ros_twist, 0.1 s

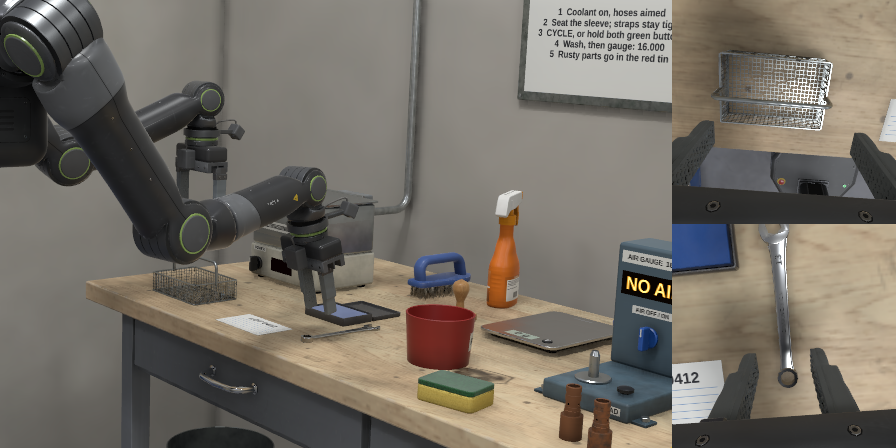R 640 -133 63, 23 0 -97, -1 -100 0, 41. L 640 235 177, 0 0 -100, 0 -100 0, 110. Camera -560 -1549 510, 65 75 -16, 76 -65 4

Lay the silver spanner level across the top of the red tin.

right_twist: {linear: {x: 0.082, y: -0.002, z: -0.070}, angular: {x: -0.02, y: 0.24, z: 0.00}}
right_gripper: {position: 0.037}
left_twist: {linear: {x: 0.000, y: 0.000, z: 0.000}, angular: {x: 0.00, y: 0.00, z: 0.00}}
left_gripper: {position: 0.110}
